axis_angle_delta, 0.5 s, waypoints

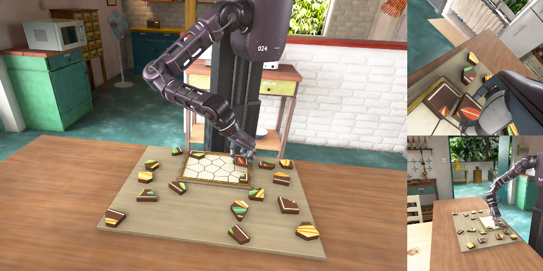R 356 -205 53, 0 0 -100, 45 90 0, 24, tips 13 14 104, 13 63 105, 6 38 53, -9 35 47, -18 35 43. Base. Camera 926 -572 497, -81 33 -48, 35 93 4

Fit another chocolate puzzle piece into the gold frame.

position: 0.1 0.0 -0.7; rotation: 0.95 0.17 0.28 0.1; gripper: 0.8; thumb: 0.1 1.2 -0.2; index: 0.1 -1.1 -0.3; middle: 0.0 0.0 0.0; ring: 0.0 -0.1 0.1; little: 0.0 0.0 0.0
base: 0.0 0.0 0.0
